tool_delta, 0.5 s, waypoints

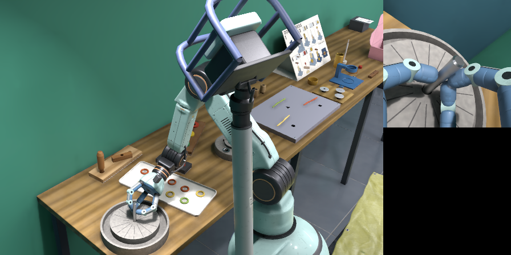R -158 1048 1088, -53 39 -75, -82 -3 57, 9, tips 0 -20 132, 8 5 132, -6 5 132. Base. Camera 1140, 2 54 84, 100 -4 0

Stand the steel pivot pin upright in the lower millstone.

R500500495500501500527t500492500i514508500m484508500 B499500500
